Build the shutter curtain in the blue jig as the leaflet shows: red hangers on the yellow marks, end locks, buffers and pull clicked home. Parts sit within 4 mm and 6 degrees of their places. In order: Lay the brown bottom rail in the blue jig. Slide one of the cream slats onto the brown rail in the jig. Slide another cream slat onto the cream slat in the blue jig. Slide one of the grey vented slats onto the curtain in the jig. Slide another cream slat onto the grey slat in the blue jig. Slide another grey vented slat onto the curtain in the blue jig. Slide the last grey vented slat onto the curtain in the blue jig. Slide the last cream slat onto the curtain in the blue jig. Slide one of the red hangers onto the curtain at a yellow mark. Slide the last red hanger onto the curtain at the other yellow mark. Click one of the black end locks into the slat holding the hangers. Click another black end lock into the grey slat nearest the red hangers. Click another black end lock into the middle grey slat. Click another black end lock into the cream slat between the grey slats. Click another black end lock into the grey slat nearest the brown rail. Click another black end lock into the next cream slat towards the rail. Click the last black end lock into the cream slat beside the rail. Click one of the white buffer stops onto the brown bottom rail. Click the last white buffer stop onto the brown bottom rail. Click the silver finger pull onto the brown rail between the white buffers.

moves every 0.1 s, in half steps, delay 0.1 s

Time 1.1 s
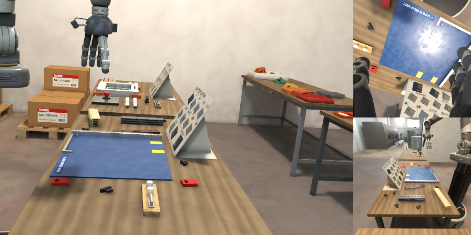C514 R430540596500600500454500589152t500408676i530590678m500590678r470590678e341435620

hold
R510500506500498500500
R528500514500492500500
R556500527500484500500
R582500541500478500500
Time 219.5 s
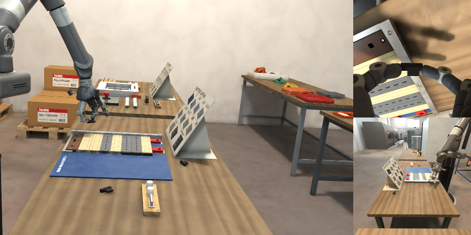C514 R405619689514599499541495591033t500470658i530613666m500527660r470613666e348467667

R536500444497598500500
R534500443499598499500
R536500442499596499500
R536500442500596500500e511544526
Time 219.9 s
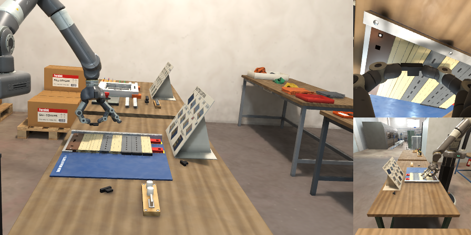C514 R413619676510599489593495537033t500470658i530613666m500527660r470613666e344474673

R537500443500596500500
R536500442500596500500
R536500439500598500500
R537500440500596500500
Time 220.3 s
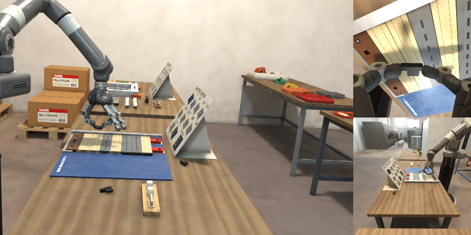C514 R420619663499599485593495463033t500470658i530613666m500527660r470613666e348483678

R537500440500596500500
R537500440500596500500e552540506
R536502439500596500500
R534502440500596500500
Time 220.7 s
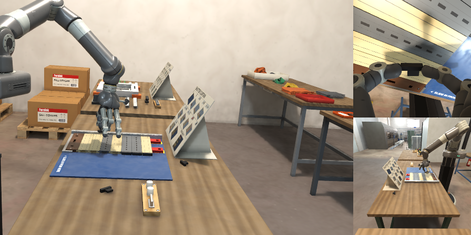C514 R428619650489599490541495409033t500470658i530613666m500527660r470613666e359491679

R534502440500596500500
R534504437500596500500
R533510439500596500500
R533514439500596500500e557548487
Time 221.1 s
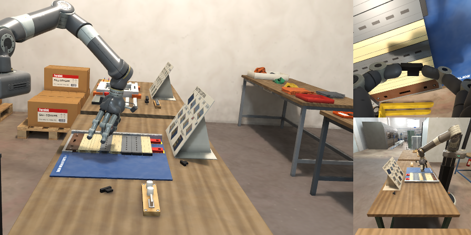C514 R436619636485599500466495406033t500470658i530613666m500527660r470613666e373499678

R534520440500596500500
R531528443499592499500
R527528450499580499500
R521528461501564499500
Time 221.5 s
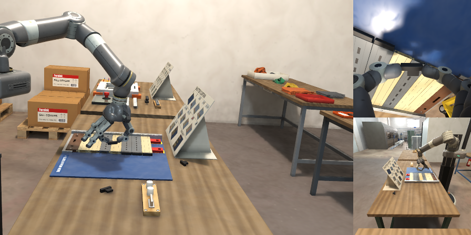C514 R444624623489599510411495454033t500470658i530613666m500527660r470613666e385510674

R512534481501540499500
R504540496499520499500
R500532508
R497520514
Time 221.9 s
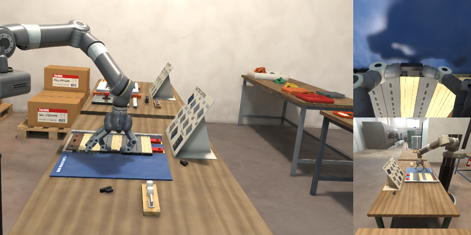C514 R447632618493599513401495488033t500470658i530613666m500527660r470613666e390519673

R498510510
hold
hold
hold
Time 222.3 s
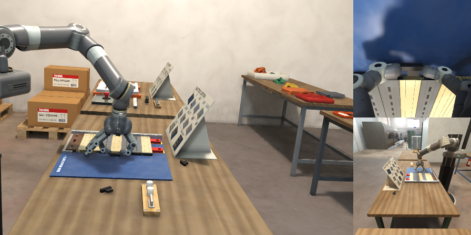C514 R446635620494599513401495488033t500470658i530613666m500527660r470613666e389521674

R501500507
R502500514
R501500516
R500500511
R500500506
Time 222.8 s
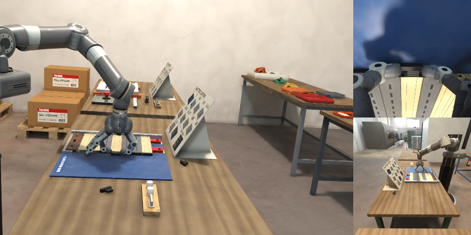C514 R447634622494599513401495488033t500470658i530613666m500527660r470613666e388521674

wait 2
R499500501t500501500m500498499
Rt500499500m500499500
R500500503t500498500m500502500
R500500500t500497500m500503500
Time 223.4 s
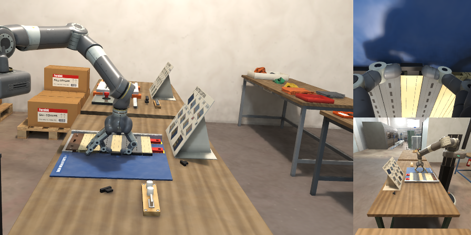C514 R447634623494599513401495488033t500470658i530613666m500526660r470613666e387521675

R500498489t500495500m500505500e509506495
R502498479
R498498477500506503500t500498500i500505497m500503500r500505497
R491500484500514506500i500508494r500508494
